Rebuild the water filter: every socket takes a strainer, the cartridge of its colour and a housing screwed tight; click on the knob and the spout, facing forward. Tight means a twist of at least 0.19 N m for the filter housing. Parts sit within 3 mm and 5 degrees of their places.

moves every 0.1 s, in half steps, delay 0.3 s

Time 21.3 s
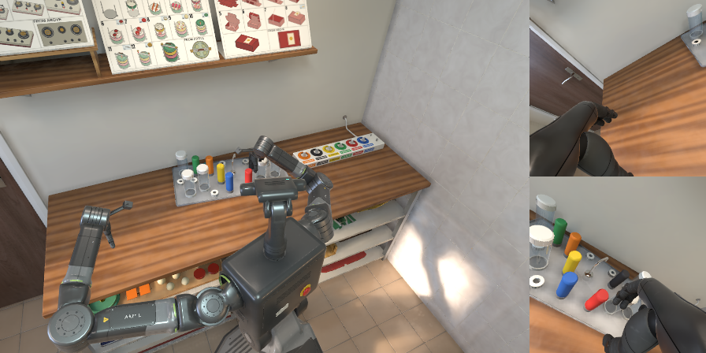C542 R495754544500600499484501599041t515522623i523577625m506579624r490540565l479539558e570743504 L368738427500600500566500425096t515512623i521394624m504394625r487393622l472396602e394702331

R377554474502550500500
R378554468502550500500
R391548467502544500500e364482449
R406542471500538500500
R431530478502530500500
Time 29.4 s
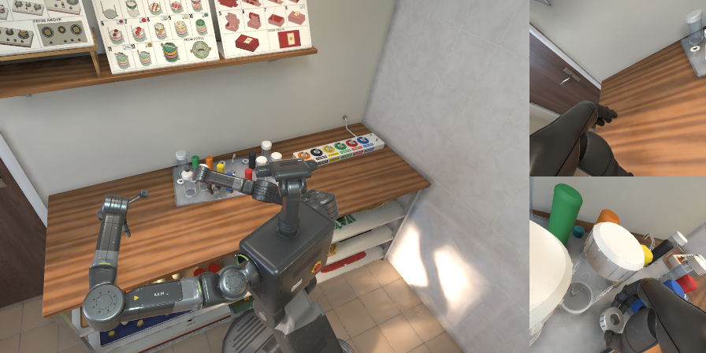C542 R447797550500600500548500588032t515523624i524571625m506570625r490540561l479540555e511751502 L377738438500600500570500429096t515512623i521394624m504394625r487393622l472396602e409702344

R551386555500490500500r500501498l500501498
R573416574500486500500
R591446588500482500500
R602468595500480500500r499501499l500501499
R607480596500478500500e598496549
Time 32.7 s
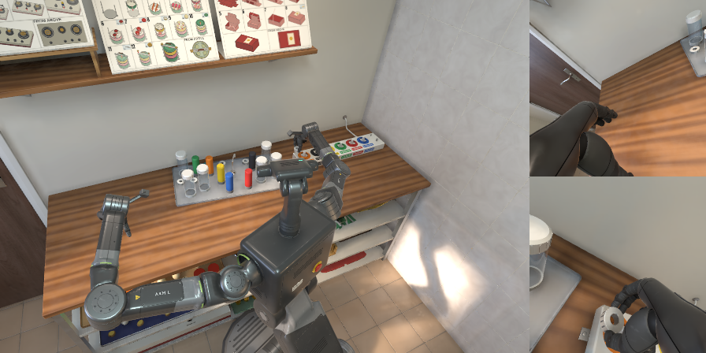C542 R559780620500600500481500598032t515523624i524571625m507570625r490542556l478542551e592740524 L378738439500600500570500429096t515512623i521394624m504394625r487393622l472396602e409702344

hold
hold
R500498498 B498493500
B494480500
B489466500
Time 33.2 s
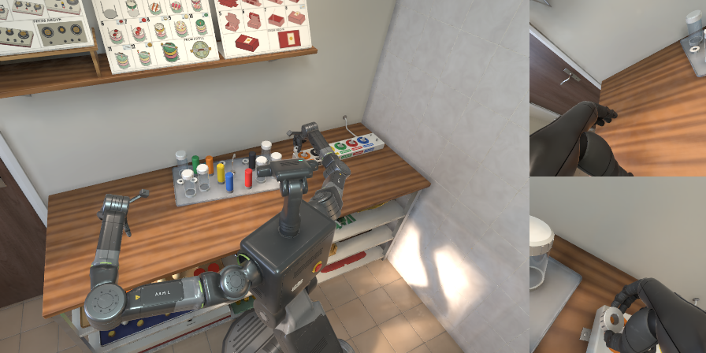C542 R558780620500600500481500598032t515523624i524571625m507570625r490542556l478542551e592740524 L378738439500600500570500429096t515512623i521394624m504394625r487393622l472396602e409702344

B485456500
B483449499
B484449499
B485453499
B488463500
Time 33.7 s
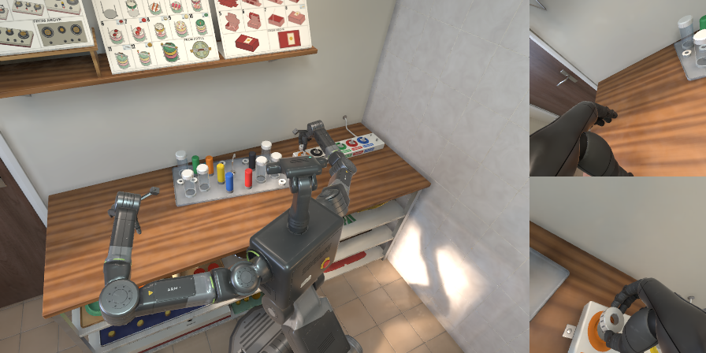C542 R569780625500600500481500598032t515523624i524571625m507570625r490542556l478542551e604740529 L389738444501600500570499429096t515512623i521394624m504394625r487393622l472396602e420702350

B492476500
B497491500
hold
hold
hold
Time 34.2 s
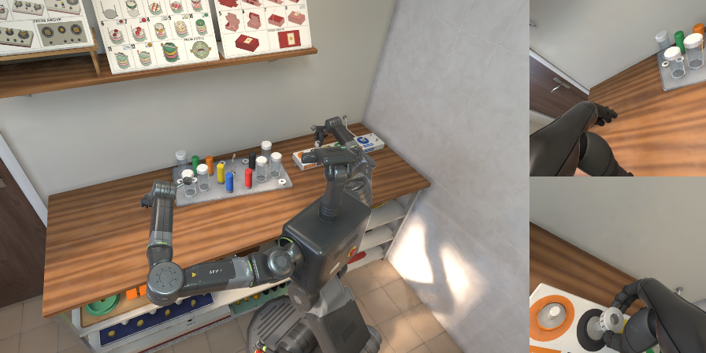C542 R592780636500600500481500598032t515523624i524571625m507570625r490542556l478542551e624740539 L411737456500600499570500428096t515512623i521394624m504394625r487393622l472396602e441702360

hold
hold
Rt502518496m499492498r500501500
hold
hold
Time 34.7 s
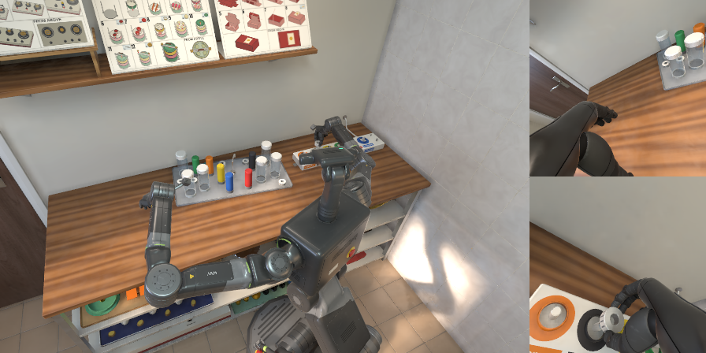C542 R591780636500600500481500598032t515523624i524571625m507570625r490542556l478542551e624740540 L410738455500600500570500428096t515512623i521394624m504394625r487393622l472396602e441702361

R497504495
R497512493
R495516493
R495516493
R497518495
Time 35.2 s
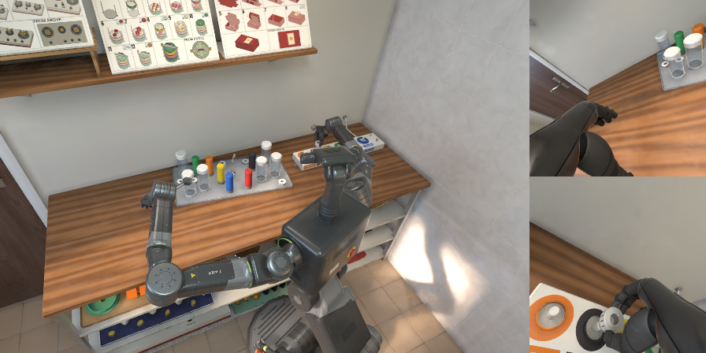C542 R591780636500600500481500598032t516523624i524571625m506570626r490543556l478542551e625740540 L410738455500600500570500428096t515512623i521394624m504394625r487393622l472396602e441702361

R499520496
R498524498
R500528498 L500498498
R500530498
R500526498
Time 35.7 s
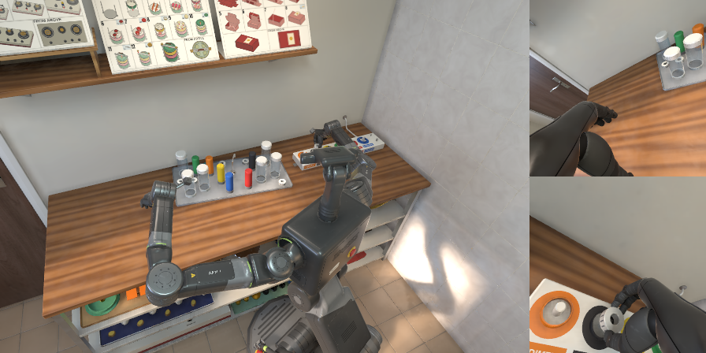C542 R590785635500600500481500598032t516523624i524571625m506570626r490543556l478542551e625742539 L410737455500600500570500428096t515512623i521394624m504394625r487393622l472396602e441702361

R498516498
hold
hold
hold
R500496498500498500500t500509498i500495499m500496499
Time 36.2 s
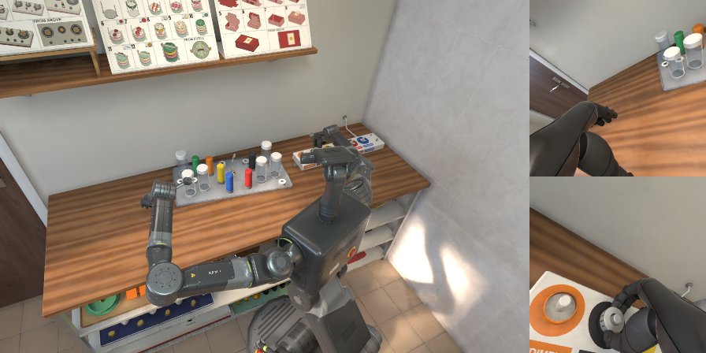C542 R590792635500600500481500598032t516523624i524571625m506570626r490543556l478542551e624745538 L410737455500600500570500428096t515512623i521394624m504394625r487393622l472396602e441702361

R500496498500494500500t500499500i500499500m500499500
R500496498500492500500i500501500m500501500
R500498498500492500500t500499500i500502500m500502500
R500498498500492500500t500499500i500503500m500503500
R498494498500492500500t500498500i500503500m500503500
R489478495t500492500i500508500m500509500r500500503l500498503
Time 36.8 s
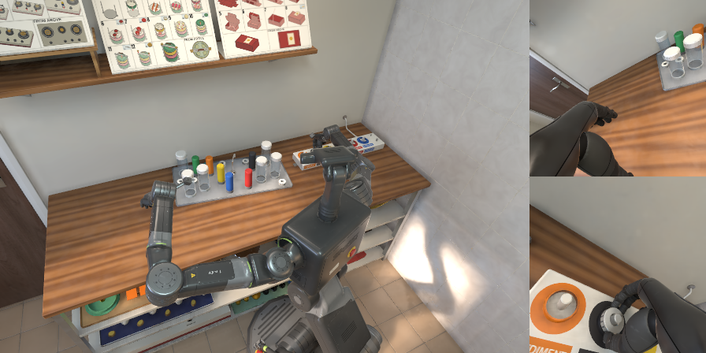C542 R590792635500600500479500598035t515521625i524571625m506570626r490543556l478542551e624745538 L410737455500600500570500428096t515512623i521394624m504394625r487393622l472396602e441702361

R477458491t500493500i500506500r500499504l500499503
R453438483500496500500r500498507l501498506
R428428473500494500500l501500503
R401430467500492500500r500501503l500500503
R386442462500490500500r500500502l500500502
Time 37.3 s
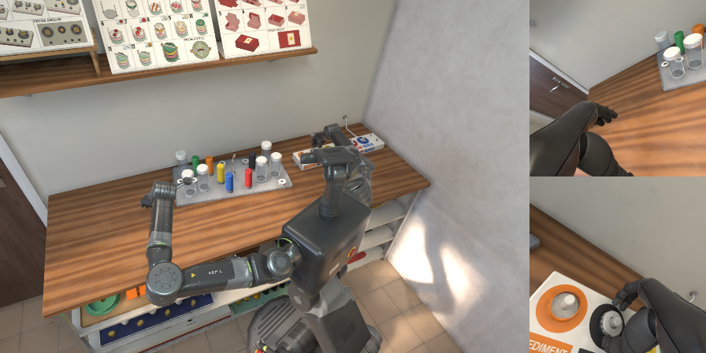C542 R588789634500600500473500596050t515515625i524580626m506579626r490542559l478541553e624744538 L410737455500600500570500428096t515512623i521394624m504394625r487393622l472396602e441702361

R376448460500490500500r500500502
R374450457500490500500
R376450458500490500500r500499501l501500501
R376450458500490500500e431488517
R376452458500490500500l500499501
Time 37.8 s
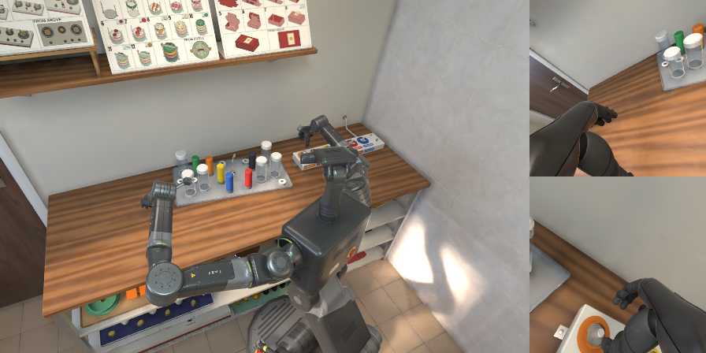C542 R565774626500600500467500594053t515513625i524580626m506581626r490541565l478540558e618743541 L410737455500600500570500428096t515512623i521394624m504394625r487393622l472396602e441702361

R374456457500488500500l500499501
R372466457500488500500
R372476457500488502500
R370496456500490502500
R376516460500490500500
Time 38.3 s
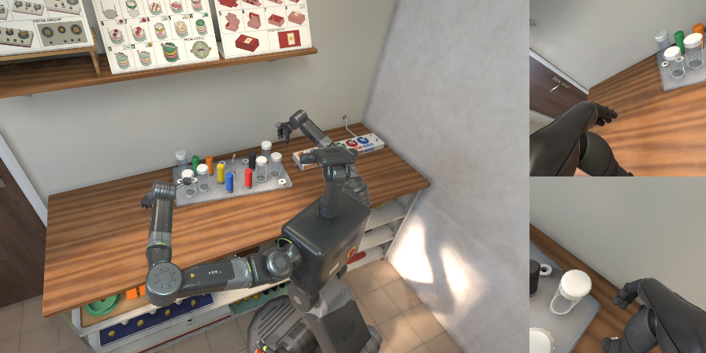C542 R537764617501600500460500592053t515513625i524580626m506581626r490540566l478539559e599740545 L410738455500600500570500428096t515512623i521394624m504394625r487393622l472396602e441702361

R391538463500492500500
R412548470502492500500
R441546479
R462534485
R485516495
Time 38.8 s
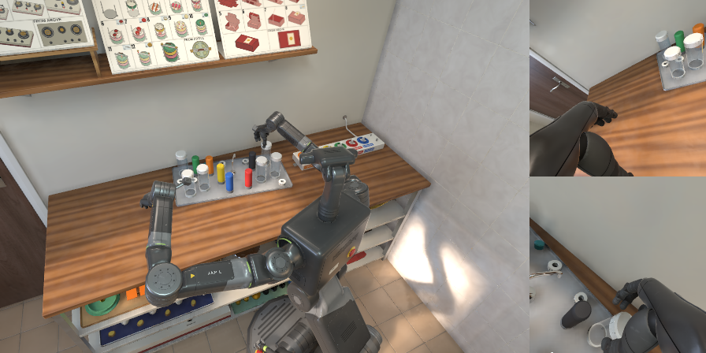C542 R503764606500600499451501587053t515513625i524580626m506581626r490540566l478539560e577739543 L410738455500600500570500428096t515512623i521394624m504394625r487393622l472396602e441702361

R495506497500498502500
hold
hold
hold
hold
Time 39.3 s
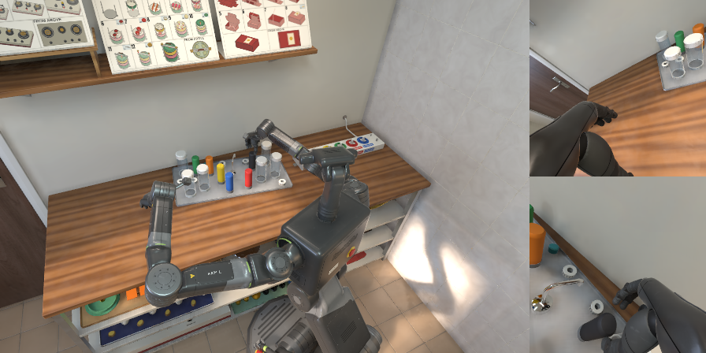C542 R493772602500600500449500586053t515513625i524580626m506581626r490540566l478539560e571742540 L410738455500600500570500428096t515512623i521394624m504394625r487393622l472396602e441702361

R504498499
R506498501
R506498501
hold
hold
R504510499
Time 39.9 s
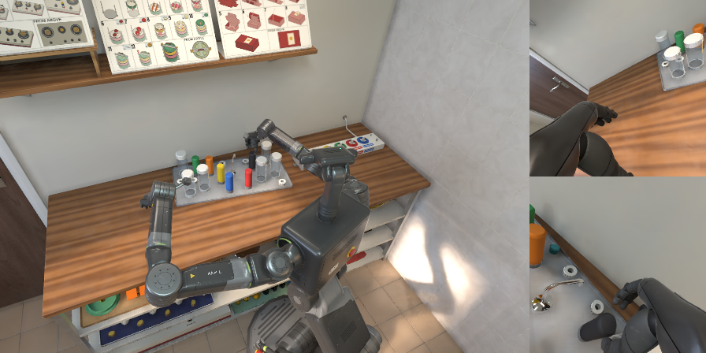C542 R494772603500600500448500586053t515513625i524580626m506581626r490540566l478539560e571742540 L410738455500600500570500428096t515512623i521394624m504394625r487393622l472396602e441702361

R504522499
R504530499
R504530501
R504528501
R504524499
R502512498
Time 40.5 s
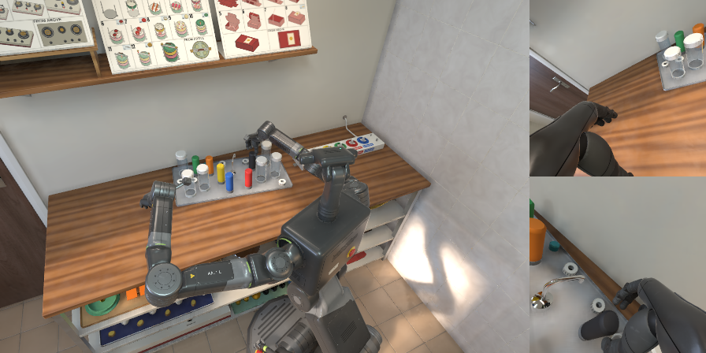C542 R494775603500600500448500586053t515513625i524580626m506581626r490540566l478539560e572744540 L410738455500600500570500428096t515512623i521394624m504394625r487393622l472396602e441702361

hold
R502498500
hold
hold
Rt500505500i500495500m501495500
hold
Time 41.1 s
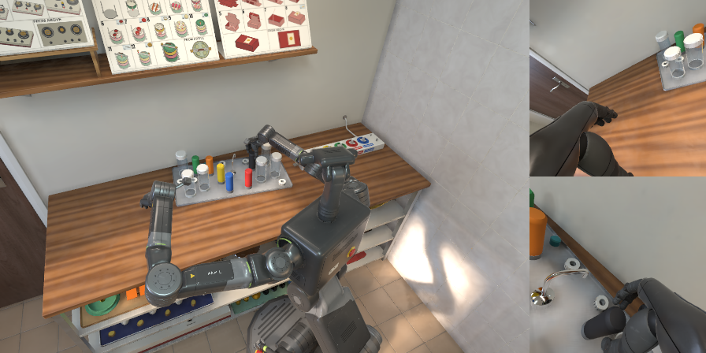C542 R494780603500600500448500586053t515513625i524580626m506581626r490540566l478539560e572746539 L410738455500600500570500428096t515512623i521394624m504394625r487393622l472396602e441702361

Rt500505500i500495500m500494500
Rt500504500i500494500m500494500
Rt500504500i500494500m500494500
Rt500504500i500494500m500494500
Rt500505500i500494500m500494500
R502498498t499500500i500500499m500497500
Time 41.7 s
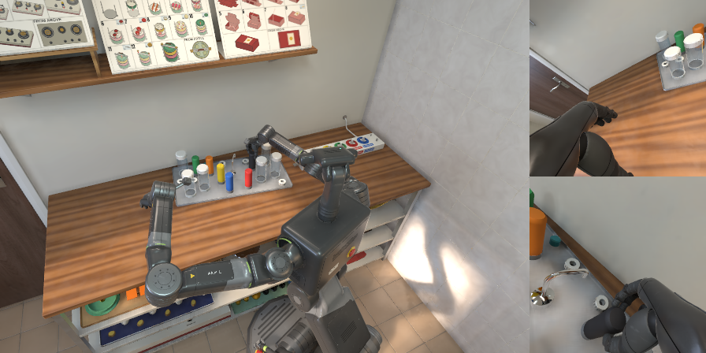C542 R494780603500600500448500586040t515519625i524574626m506574626r490540566l478539560e572746539 L410738455500600500570500428096t515512623i521394624m504394625r487393622l472396602e441702361

Rt500509498i499496499m500497498l500500499
Rt501518496i499492498m500494497r500500497l501500497
Rt502524494i499489498m499490496
Rt502522494r500500497l501501497
R502484498t502522494i498487497m499488496r500500497l501501497
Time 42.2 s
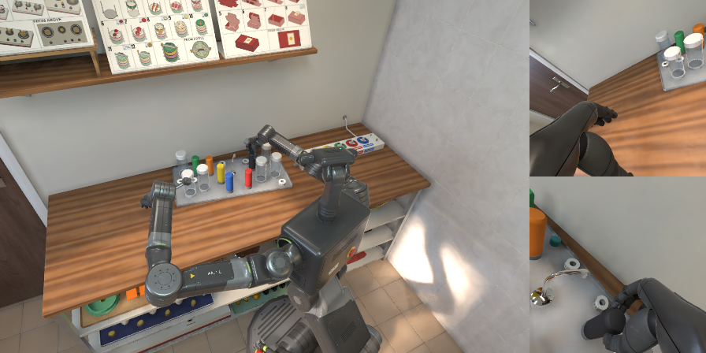C542 R494780603500600500448500586035t515520625i524570625m506568626r490540566l478539560e572746539 L410738455500600500570500428096t515512623i521394624m504394625r487393622l472396602e441702361

R502462498e498478508
R504428501m500489496r500500497l500500498
R510398502500502500500
R520376504r500501497l500500498
R529364507500504500500
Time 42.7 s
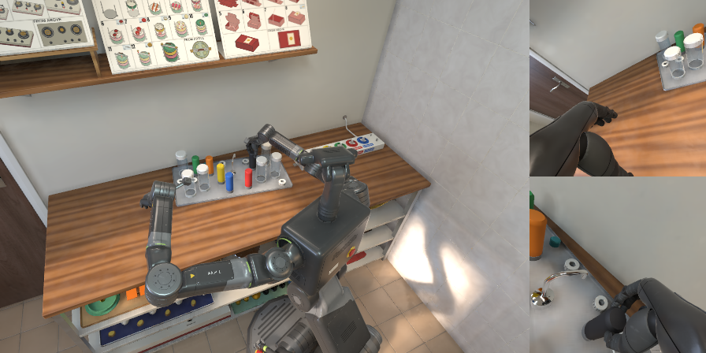C542 R494778603500600500448500586031t515523624i524569626m506568625r490540561l479540555e572745539 L410738455500600500570500428096t515512623i521394624m504394625r487393622l472396602e441702361

R539360511500506500500
R542360512500506500500r500501499l500501499
R562380518500510500500
R592416527500514500500
R621462538500518498500r499501499l500501499e570486518
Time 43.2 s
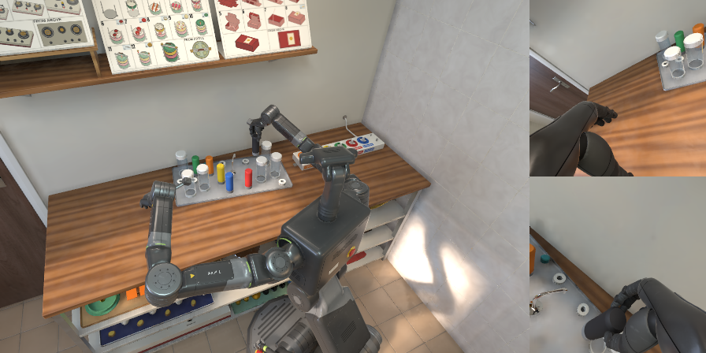C542 R499749605500600500451500587031t515522624i524569626m506568625r490541558l479540552e572731543 L410738455500600500570500428096t515512623i521394624m504394625r487393622l472396602e441702361

R636490543500520500500
R638512543500520500500
R636528543498520500500
R632534540498520500500
R630536540500522500500
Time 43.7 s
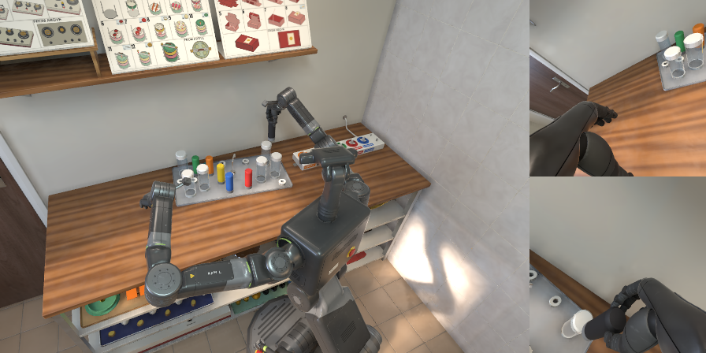C542 R522731612500600500462500592031t515522624i524569626m506568625r490542556l478542551e584723546 L410738455500600500570500428096t515512623i521394624m504394625r487393622l472396602e441702361

R632536540500522500500
R632538540500520498500
R632536540500520498500
R632536540500520500500e567500484
R623540536500520500500e559500485
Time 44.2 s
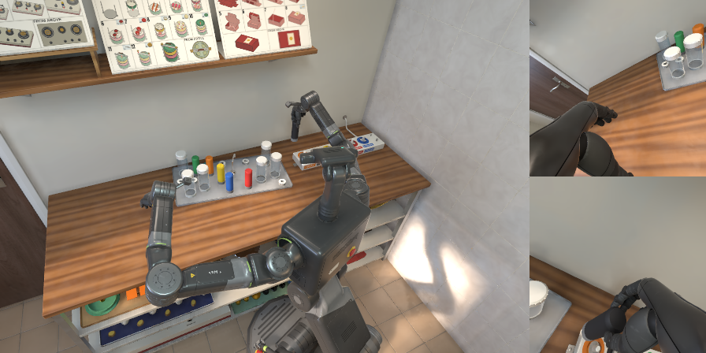C542 R555740623500600500479500598031t515522624i524569626m506568625r490542556l478542551e605729546 L410738455500600500570500428096t515512623i521394624m504394625r487393622l472396602e441702361

R604546530500516500500
R573550521502512500500
R537546510502506500500
R512534501
R500516498
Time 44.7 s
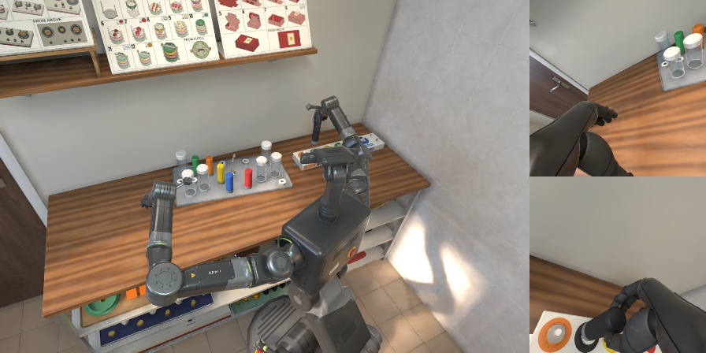C542 R586751634500600499495501600031t515522624i524569626m506568625r490542556l478542551e619730544 L410738455500600500570500428096t515512623i521394624m504394625r487393622l472396602e441702361

hold
hold
hold
hold
R499496496
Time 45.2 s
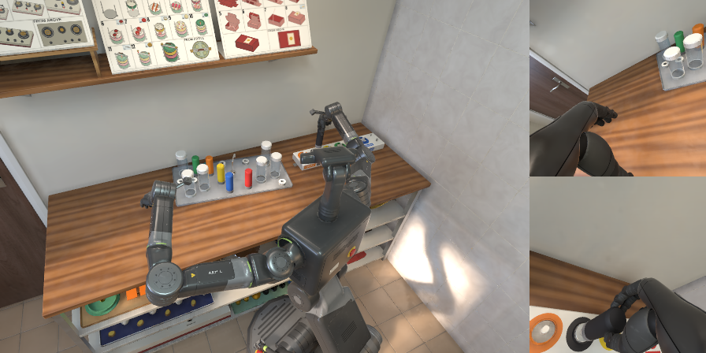C542 R591759635500600500498500600031t515522624i524569626m506568625r490542556l478542551e622733542 L410737455500600500570500428096t515512623i521394624m504394625r487393622l472396602e441702361

R497494495
R497494495
hold
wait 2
R501506496
R501514496
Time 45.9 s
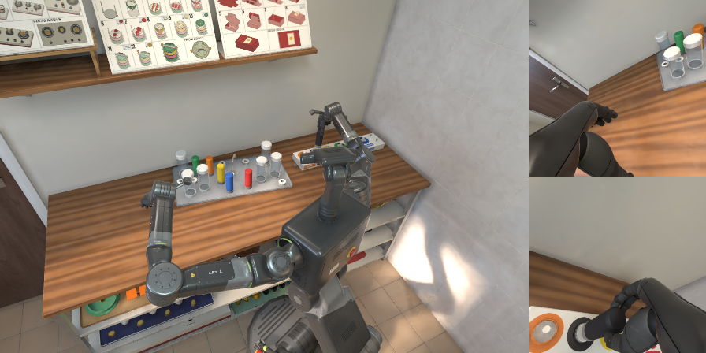C542 R590758635500600500498500600031t515522624i524569626m506568625r490542556l478542551e622733542 L410737455500600500570500428096t515512623i521394624m504394625r487393622l472396602e441702361

R501520496500500502500
R500520498
R500520498501500504500
R500518498
R501510496
R501502496
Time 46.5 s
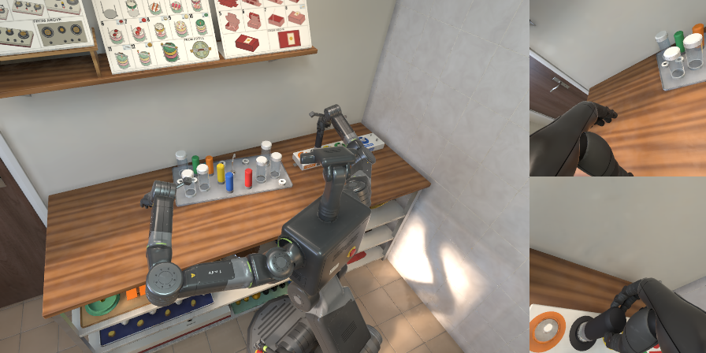C542 R590762635499600500498500600031t515522624i524569626m506568625r490542556l478542551e623735542 L410737455500600500570500428096t515512623i521394624m504394625r487393622l472396602e441702361

hold
hold
R500496498500498500500t501511498i499493499m500495499
R500496498500494500500t499500500i500499500m500499500
R500496498500492500500t500499500i500501500m500501500
R500498498500492500500t500499500i500502500m500502500
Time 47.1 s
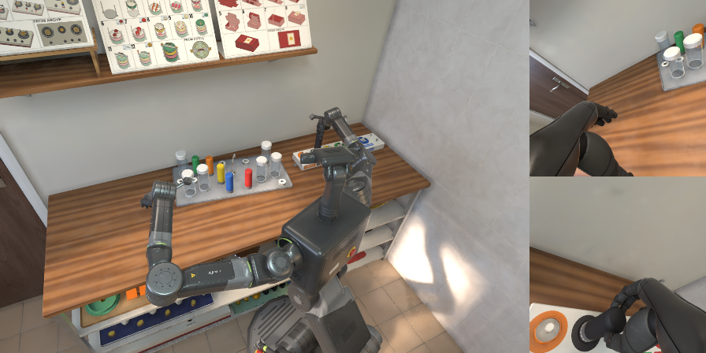C542 R590766635498600500498500600031t515522624i524569626m506568625r490542556l478542551e624736541 L410737455500600500570500428096t515512623i521394624m504394625r487393622l472396602e441702361

R500498498500494500500t500499500i500503500m500502500
R501494496500494500500t500498500i500503500m500503500
R501472496500500500500t500493500i500508500m500509500r500499504l500499503
R501448496500512500500
R500438492500534500500t500497500r501497504l501498506
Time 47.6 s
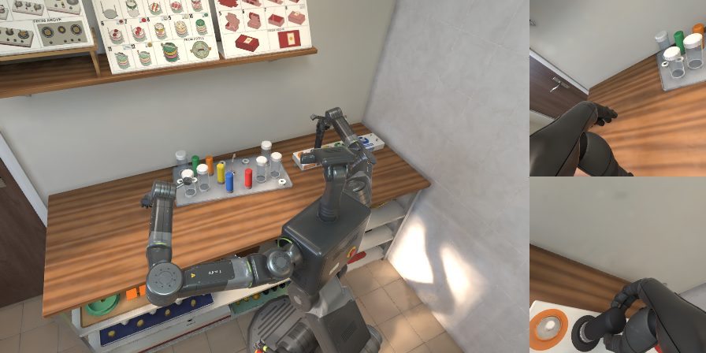C542 R590766635498600500492500600036t515520625i524571626m506570626r490542556l478542551e624736541 L410737455500600500570500428096t515512623i521394624m504394625r487393622l472396602e441702361

R501446488500552498500r500499505l500499503
R501462486500566498500l500500503
R502476484498574498500r500501503l500500502
R502490484498576498500r500500502
R502496484498576498500r500500502l501500501
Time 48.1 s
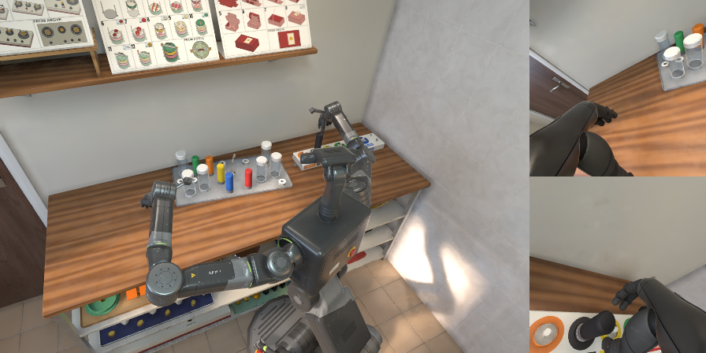C542 R591756634498600500511500599050t515514625i524579626m506579626r490539562l478540556e622733542 L410737455500600500570500428096t515512623i521394624m504394625r487393622l472396602e441702361

R501502486498570498500l501500501
R501504486498562498500
R502504490498548498500l500499501
R502502492498532498500
R501500494500518500500
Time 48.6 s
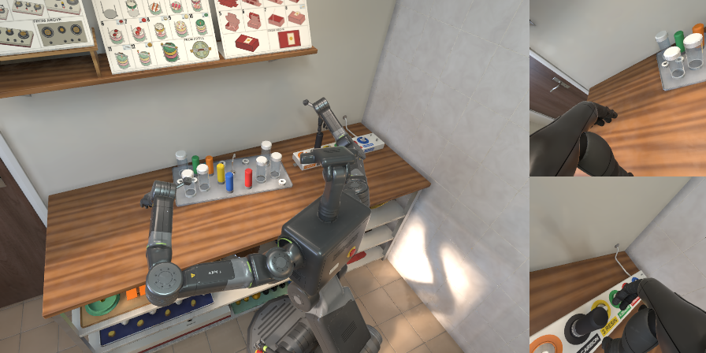C542 R591753631499600500567500574050t515514625i524579626m506579626r490540566l479540559e610731545 L410737455500600500570500428096t515512623i521394624m504394625r487393622l472396602e441702361

hold
hold
hold
hold
hold
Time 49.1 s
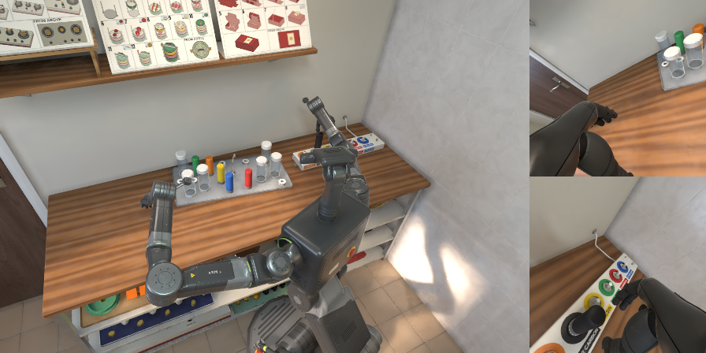C542 R592754629500600500584500555050t515514625i524579626m506579626r490540566l478539560e603729547 L410738455500600500570500428096t515512623i521394624m504394625r487393622l472396602e441702361

R500498498
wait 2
B500500503
B501502514
B502503529
B503505544
B503507556
